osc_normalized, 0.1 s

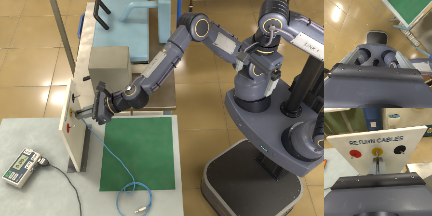R 751 -343 1081, 76 -50 -42, -55 -83 0, 5. L 309 -2 1294, 0 0 -100, 0 -100 0, 110. Camera 907 384 2017, -35 -50 -79, -82 57 0

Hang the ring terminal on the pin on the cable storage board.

[0.002, -0.002, -0.002, 0.001, 0.002, 0.013, 0.36, 0.000, 0.000, 0.000, 0.000, 0.000, 0.000, -1.00]
